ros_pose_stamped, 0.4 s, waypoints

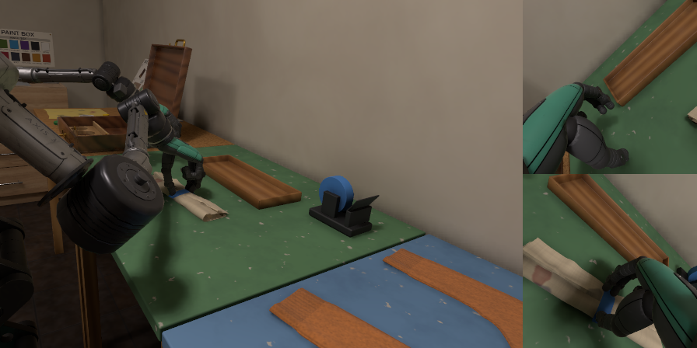R 473 5 806, 0 -1 -100, 99 11 0, 30, tips 15 24 124, 23 69 126, 7 69 125, -10 40 66, -21 39 60. L 513 242 860, 18 -2 -98, -97 16 -18, 64, tips 15 -7 125, 23 -86 125, 6 -86 125, -10 -40 66, -21 -39 60. Base. Camera 145 -754 1120, 56 77 -31, 82 -57 8
right_pose: {position: {x: 0.4732, y: 0.0053, z: 0.8059}, orientation: {x: 0.668, y: 0.745, z: -0.003, w: 0.005}}
right_gripper: {position: 0.0300}
right_thumb: {thumb_x: 0.0151, thumb_y: 0.0242, thumb_z: 0.1244}
right_index: {index_x: 0.0235, index_y: 0.0691, index_z: 0.1255}
right_middle: {middle_x: 0.0066, middle_y: 0.0693, middle_z: 0.1252}
right_ring: {ring_x: -0.0096, ring_y: 0.0397, ring_z: 0.0659}
right_little: {little_x: -0.0210, little_y: 0.0389, little_z: 0.0597}
left_pose: {position: {x: 0.5125, y: 0.2417, z: 0.8600}, orientation: {x: -0.644, y: 0.760, z: -0.065, w: 0.062}}
left_gripper: {position: 0.0636}
left_thumb: {thumb_x: 0.0152, thumb_y: -0.0074, thumb_z: 0.1246}
left_index: {index_x: 0.0232, index_y: -0.0860, index_z: 0.1254}
left_middle: {middle_x: 0.0063, middle_y: -0.0859, middle_z: 0.1250}
left_ring: {ring_x: -0.0101, ring_y: -0.0401, ring_z: 0.0658}
left_little: {little_x: -0.0209, little_y: -0.0389, little_z: 0.0598}
base: {forward: 0.0000, left: 0.0000, turn_left: 0.000}

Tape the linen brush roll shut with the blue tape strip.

right_pose: {position: {x: 0.4731, y: 0.0055, z: 0.8136}, orientation: {x: 0.667, y: 0.745, z: -0.003, w: 0.004}}
right_gripper: {position: 0.0367}
right_thumb: {thumb_x: 0.0151, thumb_y: 0.0192, thumb_z: 0.1244}
right_index: {index_x: 0.0235, index_y: 0.0741, index_z: 0.1255}
right_middle: {middle_x: 0.0056, middle_y: 0.0743, middle_z: 0.1252}
right_little: {little_x: -0.0208, little_y: 0.0390, little_z: 0.0598}
left_pose: {position: {x: 0.5126, y: 0.2416, z: 0.8597}, orientation: {x: -0.644, y: 0.760, z: -0.065, w: 0.062}}
left_gripper: {position: 0.0632}
left_thumb: {thumb_x: 0.0152, thumb_y: -0.0076, thumb_z: 0.1238}
left_index: {index_x: 0.0232, index_y: -0.0862, index_z: 0.1254}
left_middle: {middle_x: 0.0063, middle_y: -0.0860, middle_z: 0.1250}
left_ring: {ring_x: -0.0103, ring_y: -0.0402, ring_z: 0.0657}
left_little: {little_x: -0.0205, little_y: -0.0389, little_z: 0.0599}
